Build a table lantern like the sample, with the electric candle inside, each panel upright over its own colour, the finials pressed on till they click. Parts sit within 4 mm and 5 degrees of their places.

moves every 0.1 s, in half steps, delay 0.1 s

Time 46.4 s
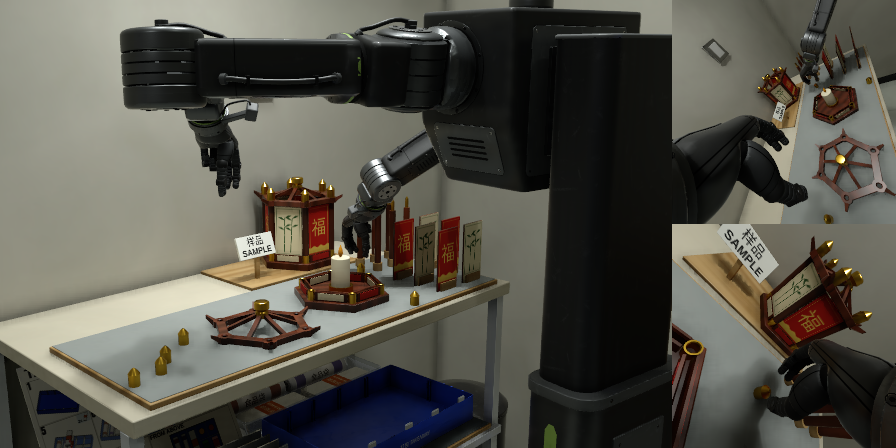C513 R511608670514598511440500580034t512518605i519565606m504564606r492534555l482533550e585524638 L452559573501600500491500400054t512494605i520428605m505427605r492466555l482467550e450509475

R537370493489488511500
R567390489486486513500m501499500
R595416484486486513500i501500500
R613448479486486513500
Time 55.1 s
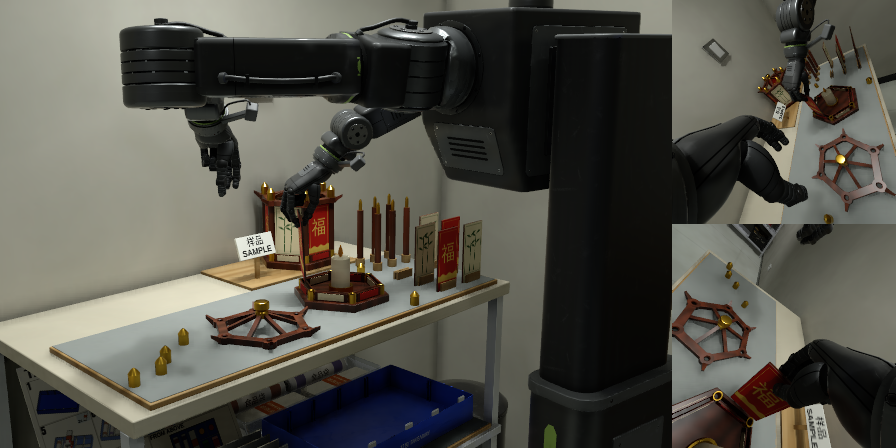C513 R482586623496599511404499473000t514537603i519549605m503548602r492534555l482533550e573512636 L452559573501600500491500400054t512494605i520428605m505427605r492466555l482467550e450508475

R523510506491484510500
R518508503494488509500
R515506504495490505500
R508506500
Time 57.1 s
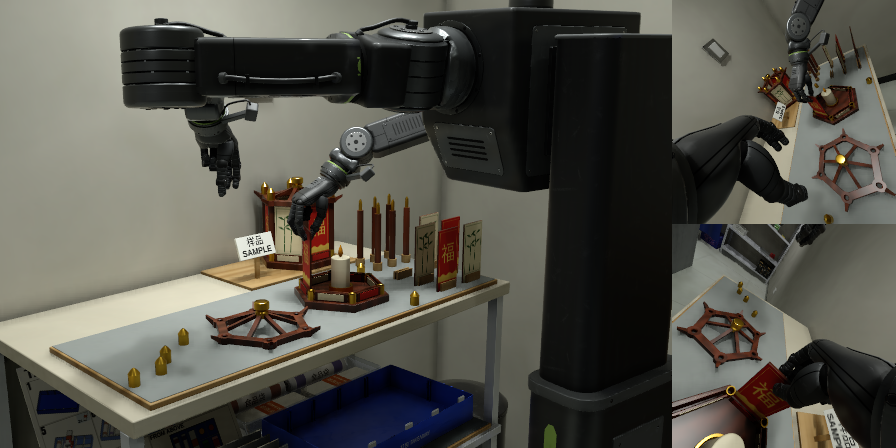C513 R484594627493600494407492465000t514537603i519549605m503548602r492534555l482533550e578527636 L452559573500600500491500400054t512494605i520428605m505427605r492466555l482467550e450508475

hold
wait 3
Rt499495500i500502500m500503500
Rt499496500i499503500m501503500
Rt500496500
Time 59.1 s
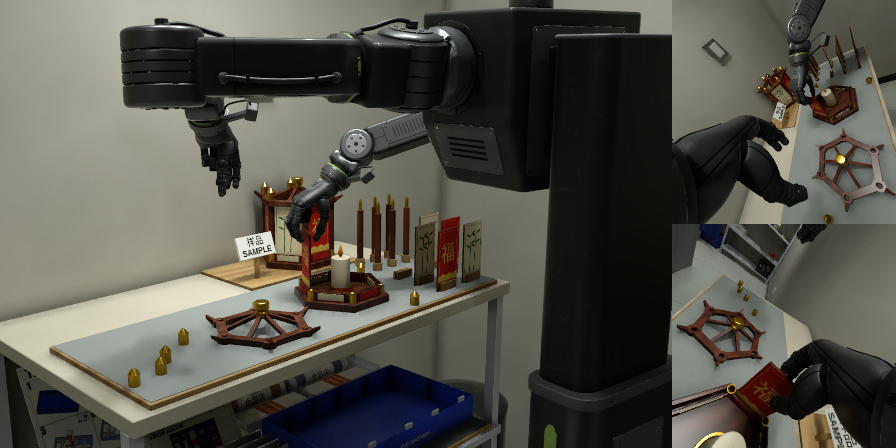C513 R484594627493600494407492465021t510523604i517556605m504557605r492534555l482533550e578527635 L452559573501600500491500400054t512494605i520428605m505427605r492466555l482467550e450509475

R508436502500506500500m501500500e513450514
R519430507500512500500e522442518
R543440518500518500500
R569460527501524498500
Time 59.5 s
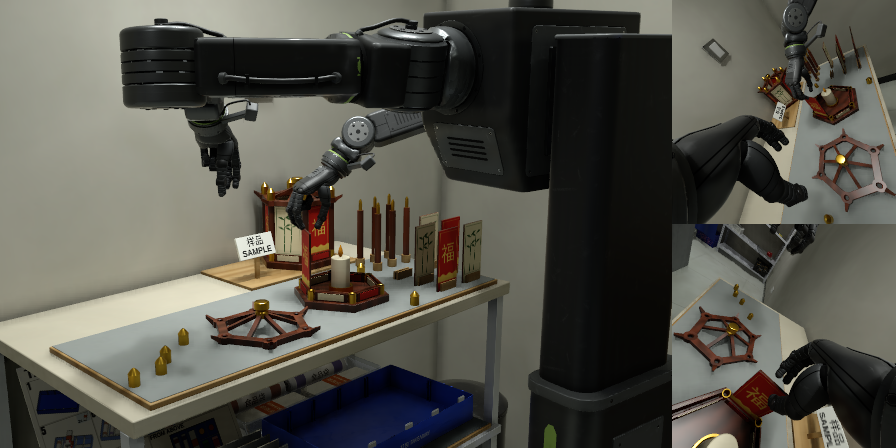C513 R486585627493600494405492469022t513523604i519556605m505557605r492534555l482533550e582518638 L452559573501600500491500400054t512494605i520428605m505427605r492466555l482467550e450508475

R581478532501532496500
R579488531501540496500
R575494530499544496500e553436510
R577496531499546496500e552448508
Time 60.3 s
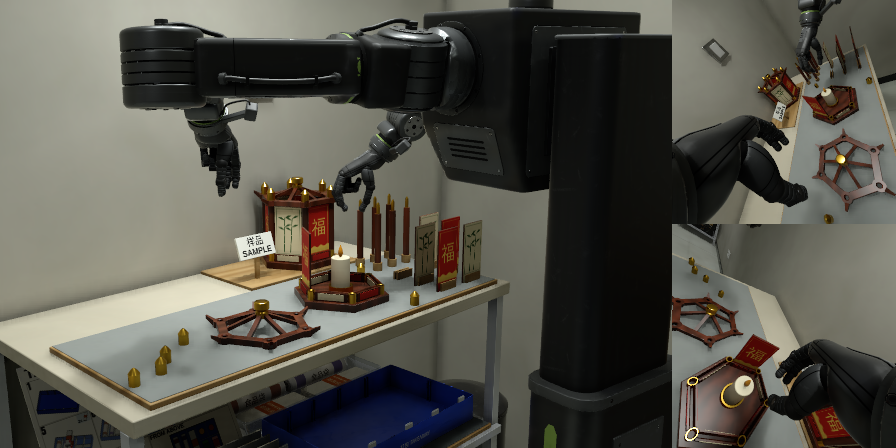C513 R510581638495600498401496513022t513522604i519556605m505557605r492534555l482533550e605505643 L452559573501600500491500400054t512494605i520428605m505427605r492466555l482467550e450509475

R597500540501550496500
R593500539501550496500
R585500537501550496500e573510490
R580500534499548496500e561504489
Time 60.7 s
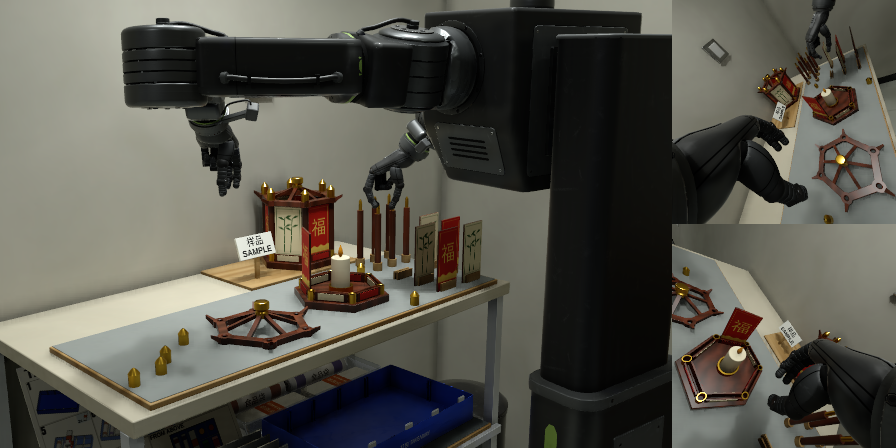C513 R528581645497600499410497544022t513522604i519556605m505557605r492534555l482533550e620509642 L452559573501600500491500400054t512494605i520428605m505427605r492466555l482467550e450509475

R573500530502548494500
R569502529502546494500
R575504530501538496500
R580506534501526498500
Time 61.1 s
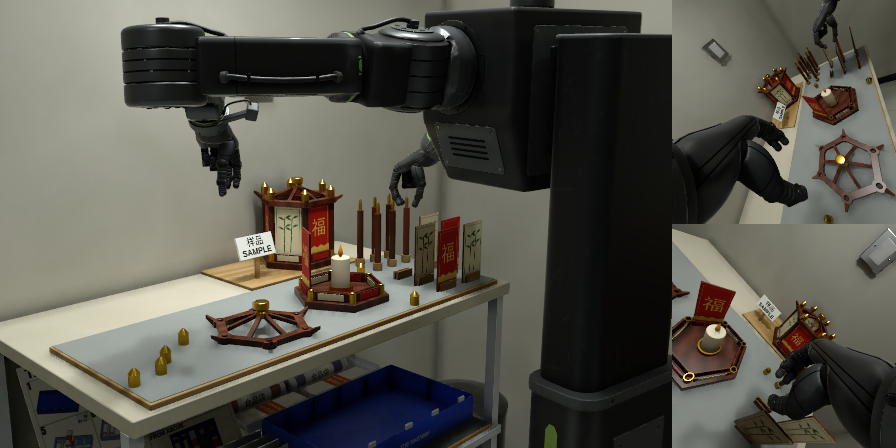C513 R539581651499600500424499565022t513522604i519556605m505557605r492534555l482533550e628510640 L452559573501600500491500400054t512494605i520428605m505427605r492466555l482467550e450508475

R566518526499516498500
R543530516499510498500
R519528507
hold
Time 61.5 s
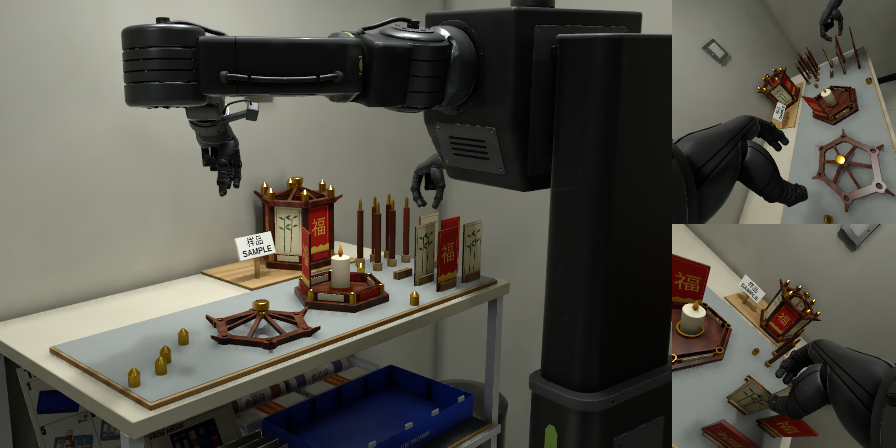C513 R548584654500600500429500571022t513522604i519556605m505557605r492534555l482533550e635511638 L453559573500600500491500400054t512494605i520428605m505427605r492466555l482467550e450508475

hold
hold
hold
hold
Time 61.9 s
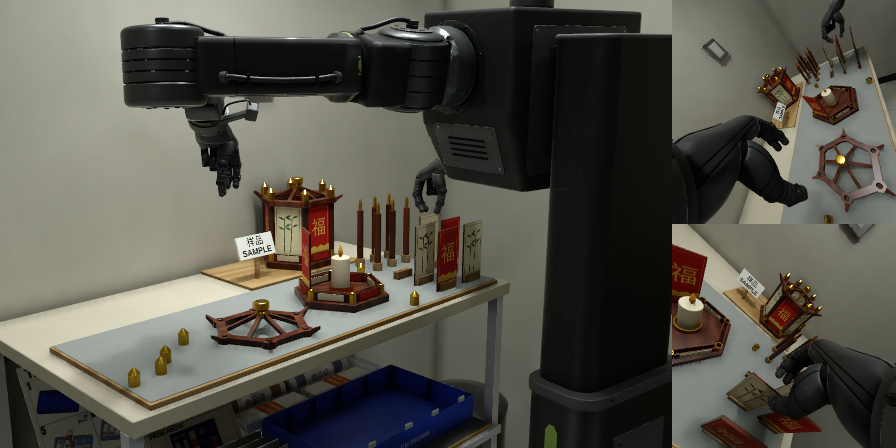C513 R548585654500600500430500571022t513522604i519556605m505557605r492534555l482533550e634512638 L452559573500600500491500400054t512494605i520428605m505427605r492466555l482467550e450508475

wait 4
R501500498
hold
hold
hold
R495514503
R490530508
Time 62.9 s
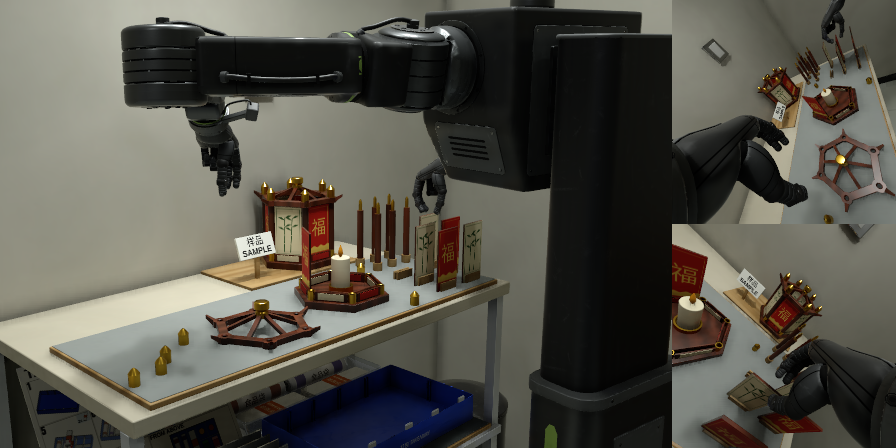C513 R548586654500600500430500571022t513522604i519556605m505557605r492534555l482533550e634512638 L452559573500600500491500400054t512494605i520428605m505427605r492466555l482467550e450508475

R488544507
R490550506e471518509
R495550503
R500544500
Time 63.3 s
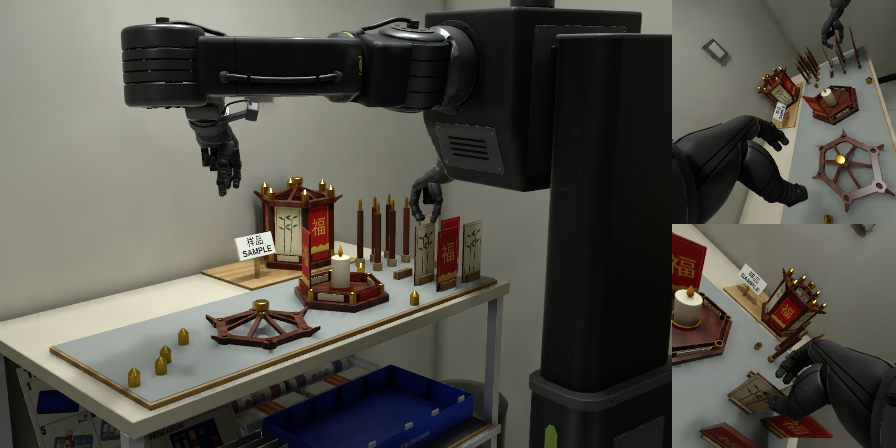C513 R545593656500600499430501571022t513522604i519556605m505557605r492534555l482533550e630515639 L452559573500600500491500400054t512494605i520428605m505427605r492466555l482467550e450508475

R502530499
hold
hold
hold
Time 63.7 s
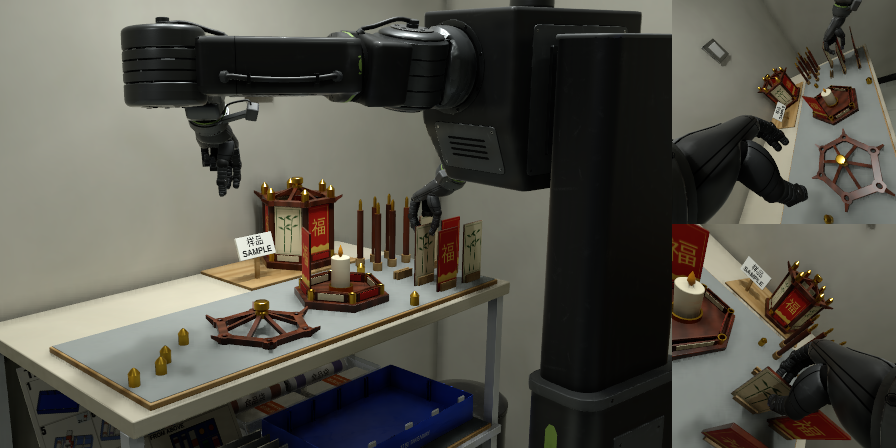C513 R546598656500600500430500571022t513522604i519556605m505557605r492534555l482533550e629517639 L452559573500600500491500400054t512494605i520428605m505427605r492466555l482467550e450508475

R501500498
hold
Rt499502501i499498500m499497500
Rt500504501i499497500m499495499
Rt500505500m499495498
Rt501507499i500496499m499495498
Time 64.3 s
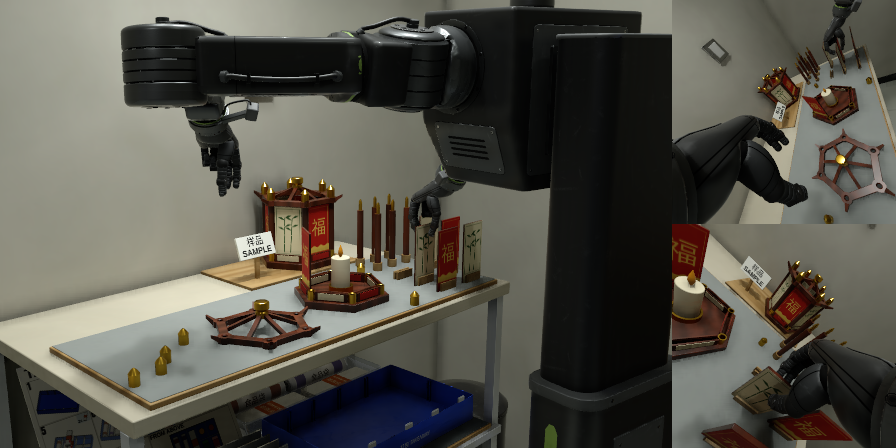C513 R545598656500600500430500571016t513525605i519554605m504553604r492534555l482533550e629517639 L452559573500600500491500400054t512494605i520428605m505427605r492466555l482467550e450508475

Rt501508499i500496499m499496498
Rt501507499i500496499m500496499
Rt501507499i499497499m500496499
Rt501507498i499497499
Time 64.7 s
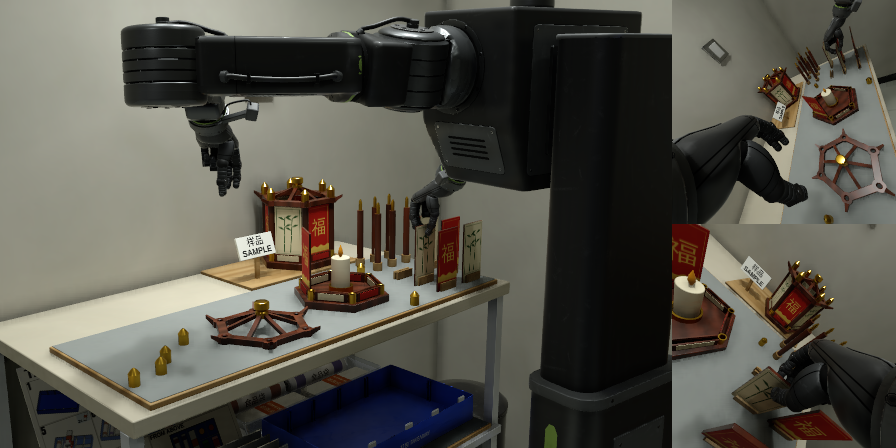C513 R545598656500600500430500571004t514533604i518550604m503548602r492534555l482533550e629517639 L452559573500600500491500400054t512494605i520428605m505427605r492466555l482467550e450508475

Rt501508498i500497500m500496499
Rt500508498
Rt500509497m501496498
Rt500511496i500496499m501495498
Rt500512495
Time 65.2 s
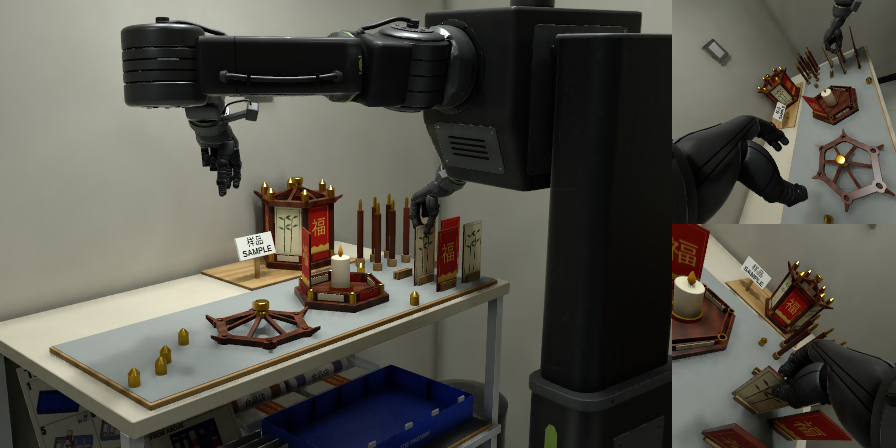C513 R545598656500600500430500571000t514536604i519548604m504548603r492534555l482533550e629517639 L452559573500600500491500400054t512494605i520428605m505427605r492466555l482467550e450508475

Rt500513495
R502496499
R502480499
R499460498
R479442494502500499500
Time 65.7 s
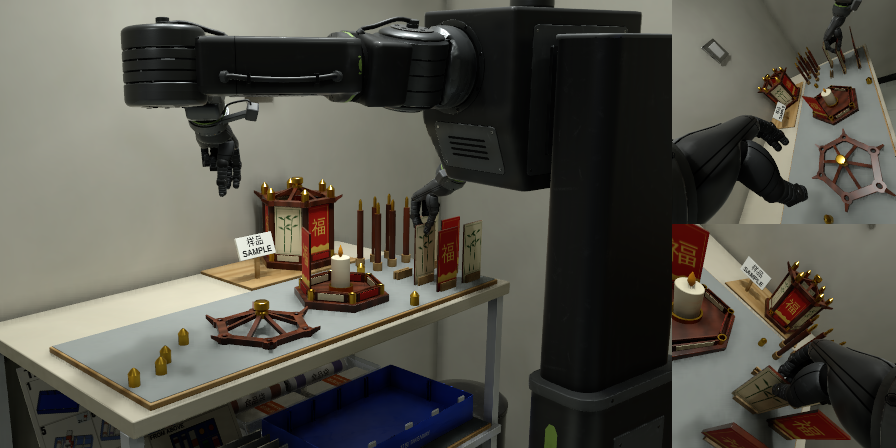C513 R545595656500600500430500571000t514536604i519549604m504548603r492534555l482533550e629516639 L452559573500600500491500400054t512494605i520428605m505427605r492466555l482467550e450508475

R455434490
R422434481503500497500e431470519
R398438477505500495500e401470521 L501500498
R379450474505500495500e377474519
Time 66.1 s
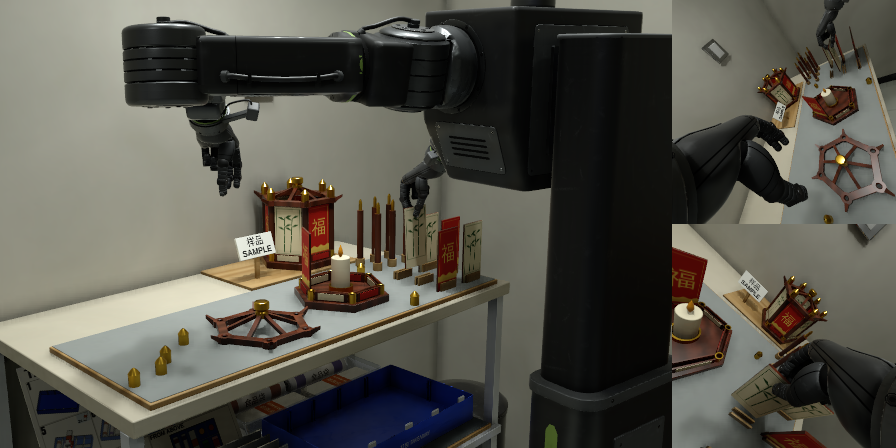C513 R533584653502600502430500571000t514537604i519549605m504548603r492534555l482533550e621512641 L453559573500600500491500400054t512494605i520428605m505427605r492466555l482467550e450508475

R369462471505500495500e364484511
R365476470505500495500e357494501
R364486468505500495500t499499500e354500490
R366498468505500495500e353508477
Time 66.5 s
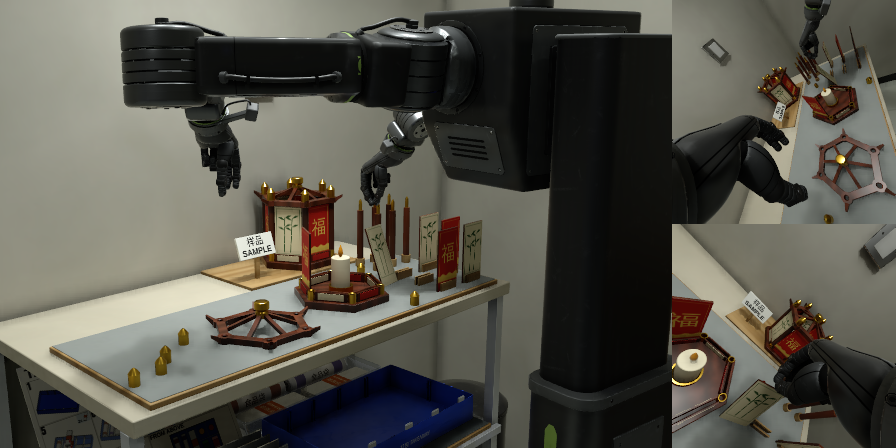C513 R514581650505600504430501571000t513541602i519548604m504545602r492534555l482533550e599510643 L452559573500600500491500400054t512494605i520428605m505427605r492466555l482467550e450508475

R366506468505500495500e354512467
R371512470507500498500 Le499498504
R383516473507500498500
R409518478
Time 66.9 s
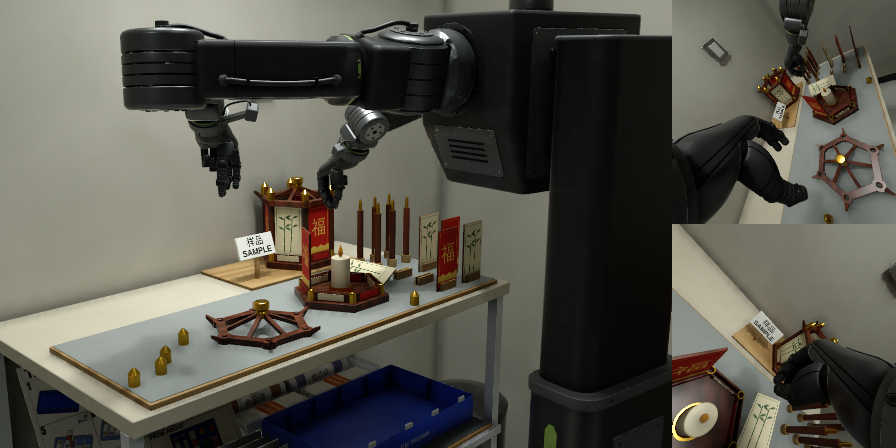C513 R492582645508599507430501571000t513538603i519547604m504544602r492534555l482533550e576511637 L452559573500600500491500400054t512494605i520428605m505427605r492466555l482467550e450509475

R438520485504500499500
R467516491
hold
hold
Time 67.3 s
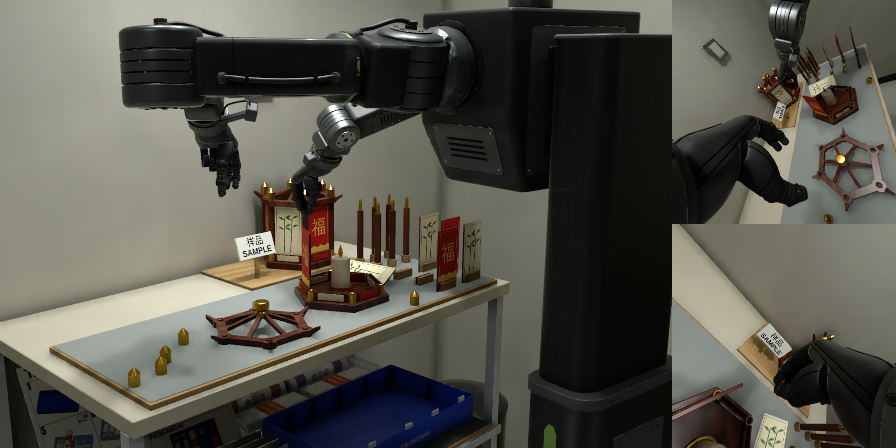C513 R484585643509599508430501571000t513538603i519547604m504544602r492534555l482533550e568514632 L452559573500600500491500400054t512494605i520428605m505427605r492466555l482467550e450508475

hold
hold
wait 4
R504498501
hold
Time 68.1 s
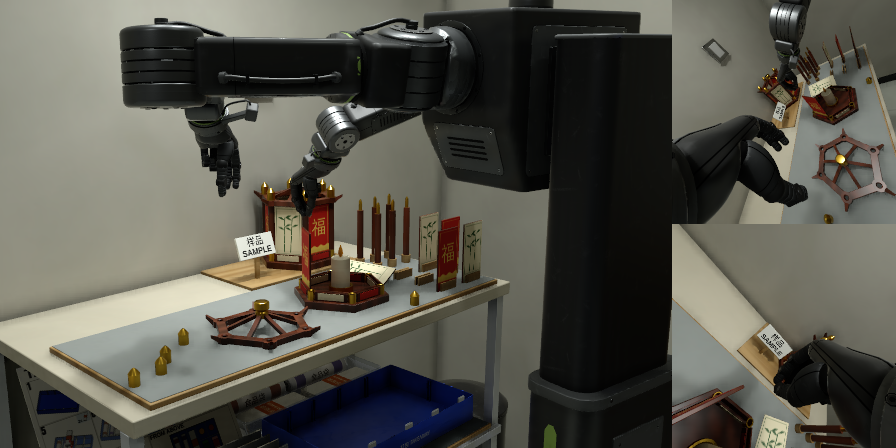C513 R484585643509599508430500571000t513538603i519547604m504544602r492534555l482533550e568515632 L452559573501600500491500400054t512494605i520428605m505427605r492466555l482467550e450508475

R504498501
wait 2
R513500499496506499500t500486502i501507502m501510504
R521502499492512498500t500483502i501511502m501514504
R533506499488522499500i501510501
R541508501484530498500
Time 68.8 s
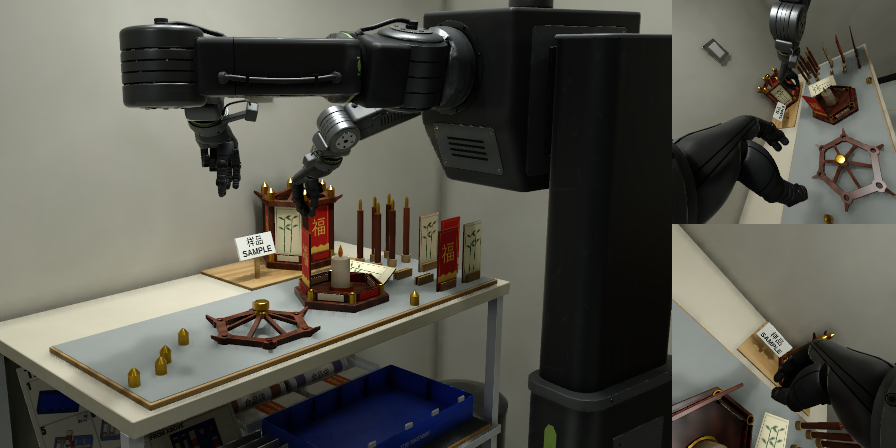C513 R485585643510599506433502574016t513526605i519555606m505555605r492534555l482533550e569515633 L452559573501600500491500400054t512494605i520428605m505427605r492466555l482467550e450508475

R549510501480536497500
R551510501478540496500
R553510504478542496500
R552510506479542494500
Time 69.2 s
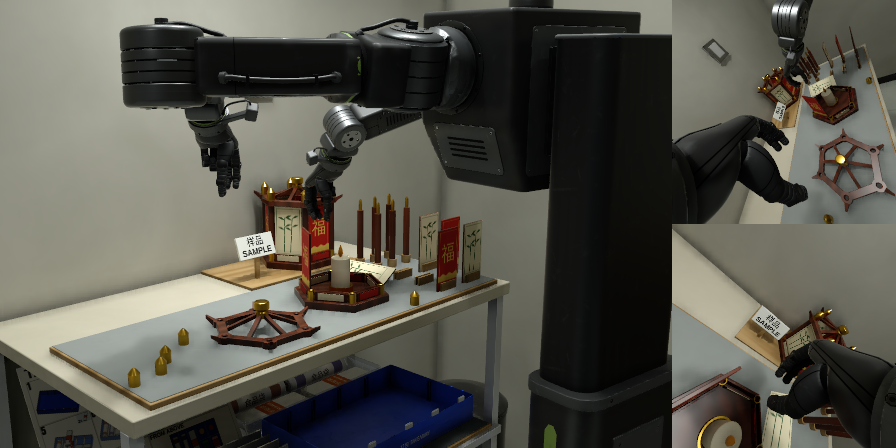C513 R492587643511599493449512585024t513521605i520558605m505558606r492534555l482533550e573516635 L452559573501600500491500400054t512494605i520428605m505427605r492466555l482467550e450508475

R550512507477542494500e514498508
R548510507477542494500e513488506
R545510510476542496500e511478505
R545508510476542496500e511478505
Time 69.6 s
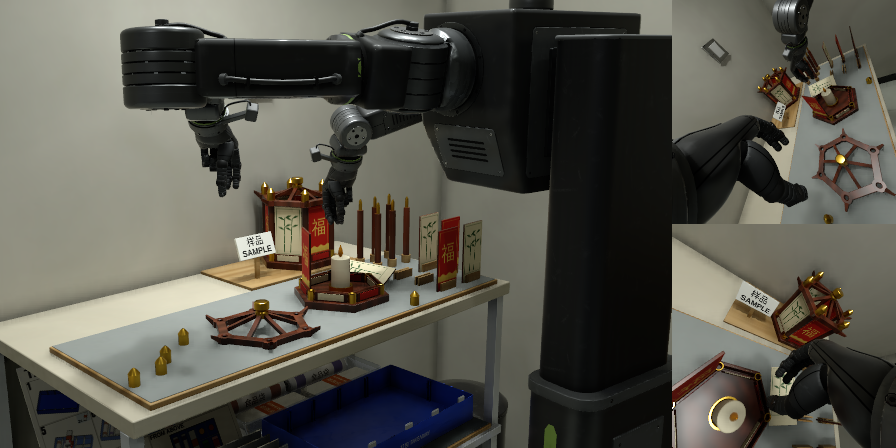C513 R501589644510597476473526593024t513521605i520558605m505558606r492534555l482533550e576515636 L452559573501600500491500400054t512494605i520428605m505427605r492466555l482467550e450508475

R544510512476542496500e509490506
R543510516478542496500e515490506
R547512519479542501500e522494510
R551512526480542505500e536496514
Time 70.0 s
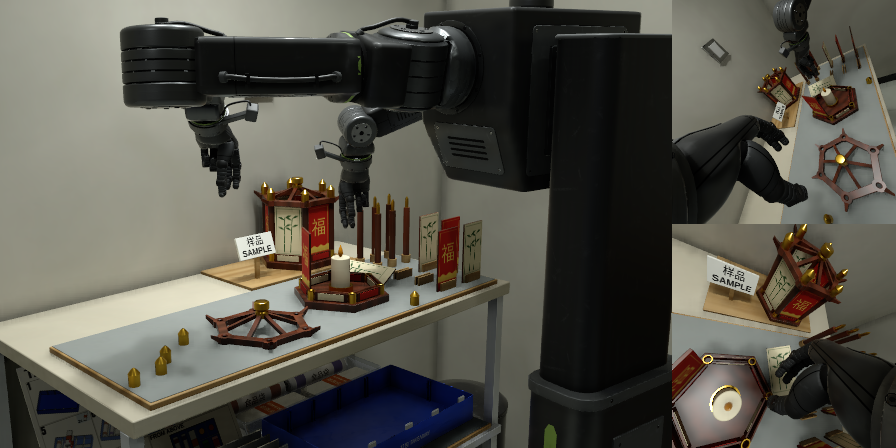C513 R507591645505593464493537593024t513521605i520558605m505558606r492534555l482533550e579513638 L452559573500600500491500400054t512494605i520428605m505427605r492466555l482467550e450508475

R554516531479542509500
R551514534478542511500
R545514539480542511500
R540514544480542511500
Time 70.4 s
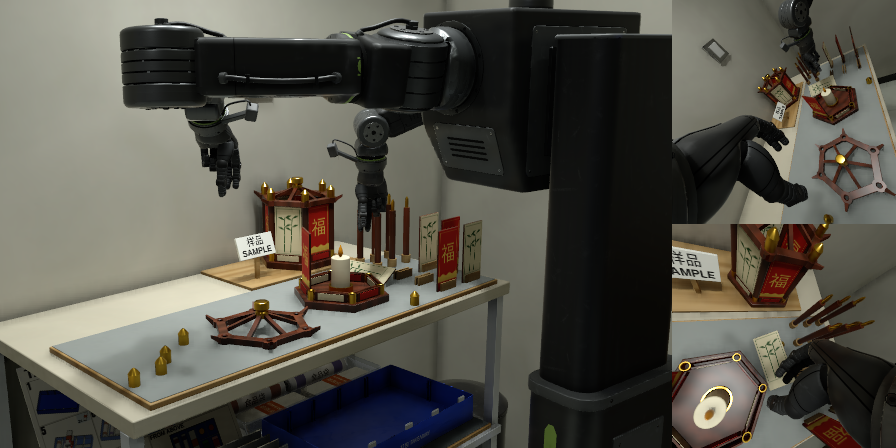C513 R514593650490588453513548587024t513521605i520558605m505558606r492534555l482533550e587514640 L452559573500600500491500400054t512494605i520428605m505427605r492466555l482467550e450508475

R535516547480542511500
R530516549480544513500
R526516548480544513500
R524516544480542513500
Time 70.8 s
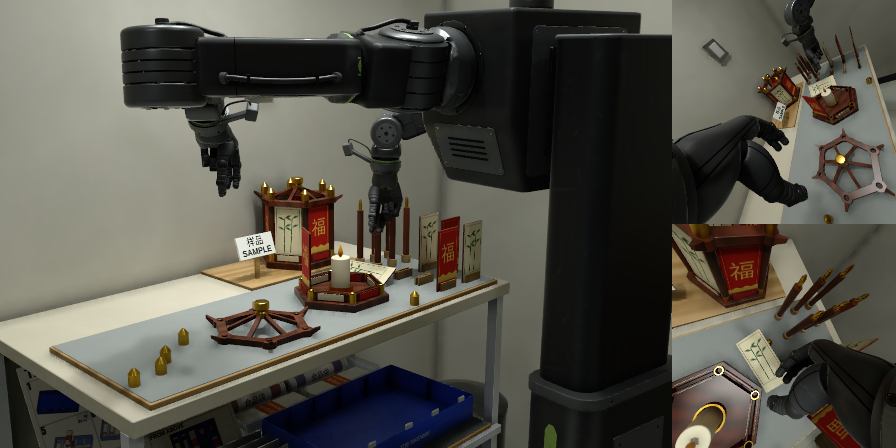C513 R519596657473581448529558576024t513521605i520558605m505558606r492534555l482533550e593519641 L452559573500600500491500400054t512494605i520428605m505427605r492466555l482467550e450508475

R521518539480542511500
R519522536482540512500
R519534536485534510500
R519544538490526508500
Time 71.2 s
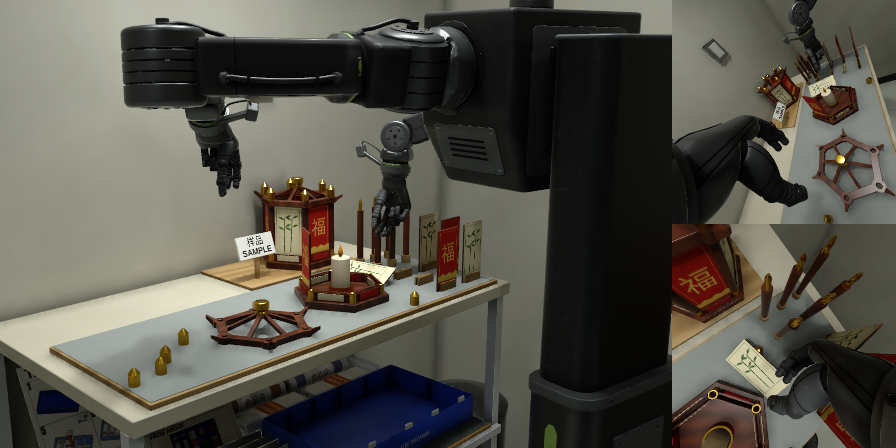C513 R521599664455573448541568560024t513521605i520558605m505558606r492534555l482533550e596523641 L452559573500600500491500400054t512494605i520428605m505427605r492466555l482467550e450508475

R516552531
R511552520
R506536508
hold
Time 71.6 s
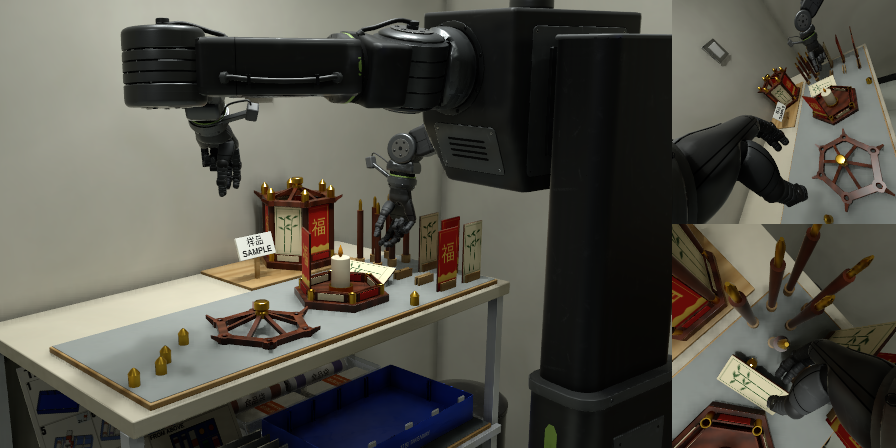C513 R523607669449570449544572554024t513521605i520558605m505558606r492534555l482533550e594529639 L452559573500600500491500400054t512494605i520428605m505427605r492466555l482467550e450508475

R502506499
hold
hold
hold
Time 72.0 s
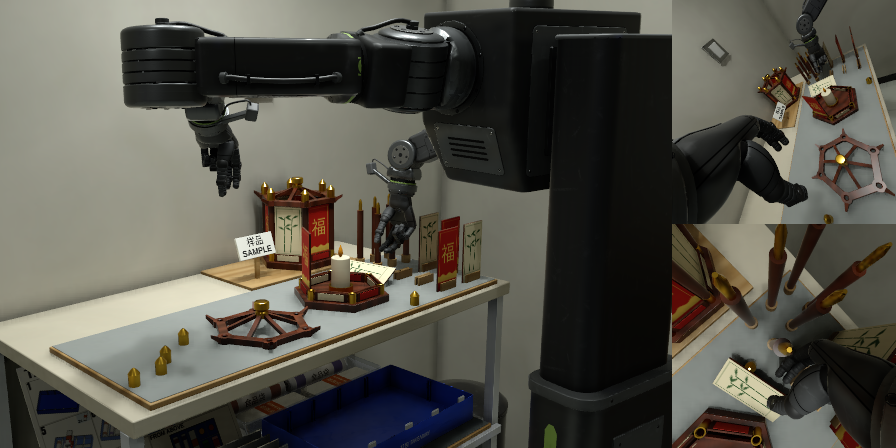C513 R523608669449570450544571554024t513521605i520558605m505558606r492534555l482533550e594530639 L452559573500600500491500400054t512494605i520428605m505427605r492466555l482467550e450508475

hold
hold
hold
R501498498
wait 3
R501516496
R498534493499502502500
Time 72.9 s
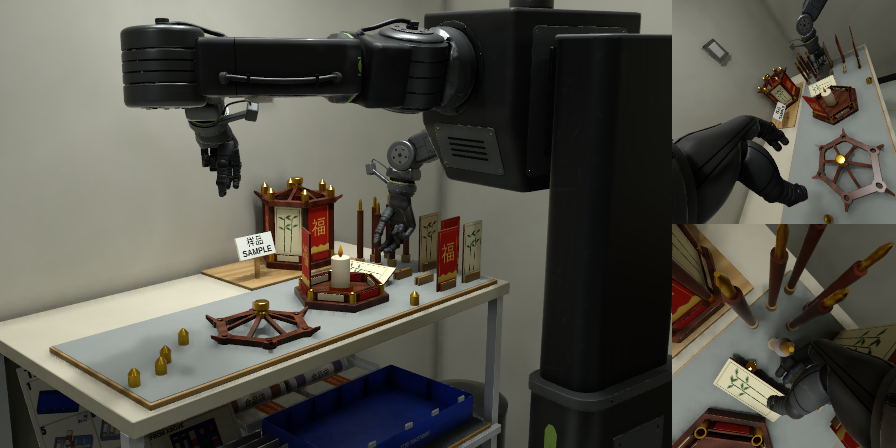C513 R523609669449570450544571554024t513521605i520558605m505558606r492534555l482533550e593530639 L452559573500600500491500400054t512494605i520428605m505427605r492466555l482467550e450508475

R494548490
R491550487498502501500
R490540483499500502500
R487530478499500502500
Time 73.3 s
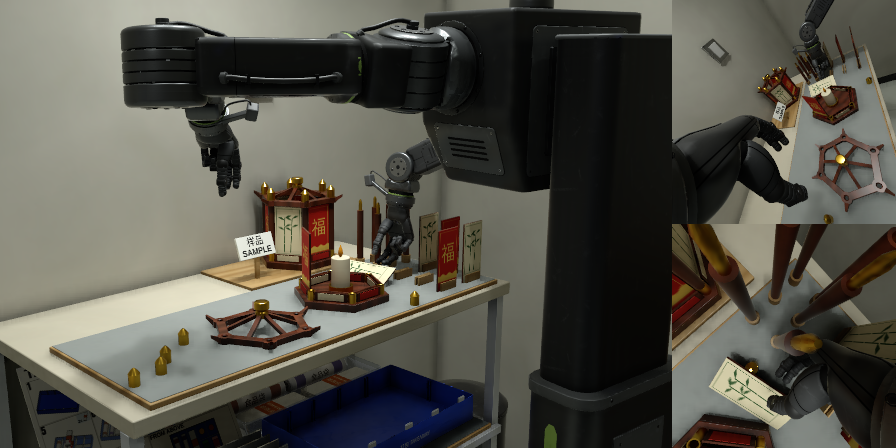C513 R521616667448569449544572553024t513521605i520558605m505558606r492534555l482533550e590535637 L452559573500600500491500400054t512494605i520428605m505427605r492466555l482467550e450508475

R486520476
R486514476
R490508483
hold
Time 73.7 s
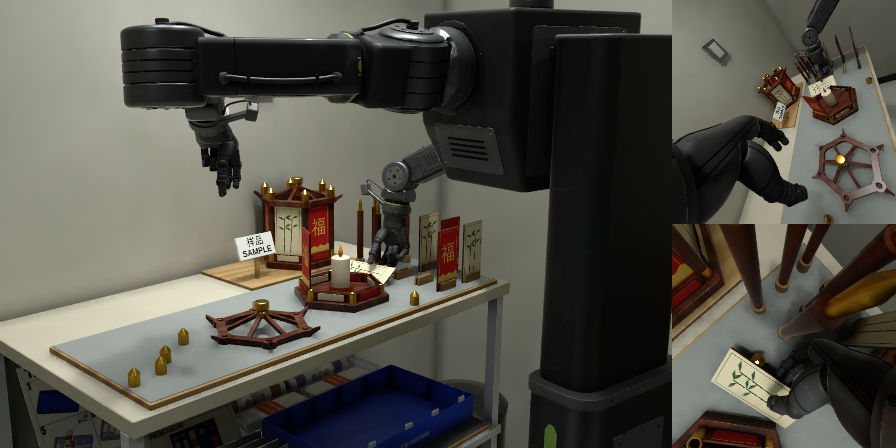C513 R518620664448569449544572553024t513521605i520558605m505558606r492534555l482533550e588537636 L452559573500600500491500400054t512494605i520428605m505427605r492466555l482467550e450508475

hold
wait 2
Rt500507500i499497500m498497501
Rt500508500i499495500m498494498
Rt501509499i499495499m499494498
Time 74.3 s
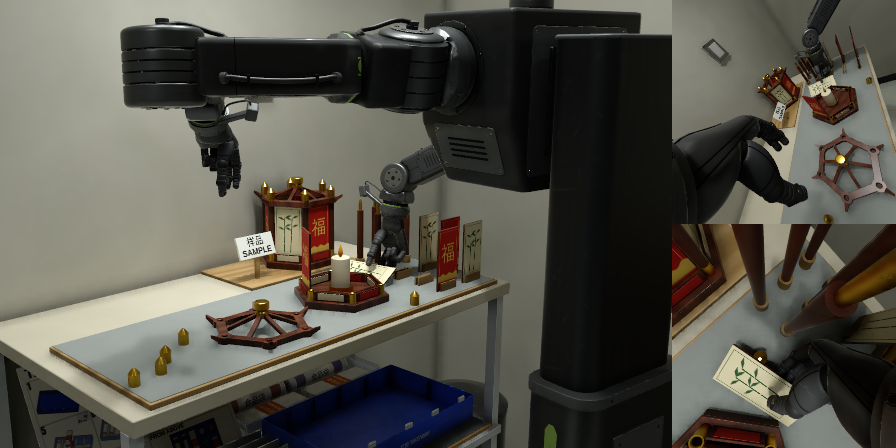C513 R518620664448569449544572553016t513526605i519555605m503555606r492534555l482533550e588537635 L452559573500600500491500400054t512494605i520428605m505427605r492466555l482467550e450508475

Rt501510498i499494498m500494497
Rt502510498i499494499m500494498
Rt501508498i499496499m500495498
Rt501507498i500496499m500495498
